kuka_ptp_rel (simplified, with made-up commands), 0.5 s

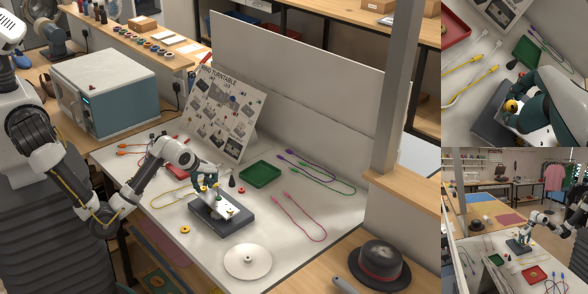R joints 16 15 115 22 -92 -4, 486 -268 948, 0 0 -100, 97 23 0, 23, tips 16 26 124, 24 60 126, 6 68 125, -10 40 66, -21 39 59. Torso joints 391. Camera -84 -1423 1955, 41 73 -55, 86 -51 -5

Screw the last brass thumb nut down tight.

PTP_REL {A1 0.08, A2 -7.12, A3 -0.19, A4 -15.78, A5 -0.67, A6 9.09}
GRIP(15.5)
SET_thumb({thumb_x 0.3, thumb_y 4.4, thumb_z -0.8})
SET_index({index_x -0.4, index_y -4.8, index_z -1.3})
SET_middle({middle_x 0.0, middle_y -2.4, middle_z -0.2})
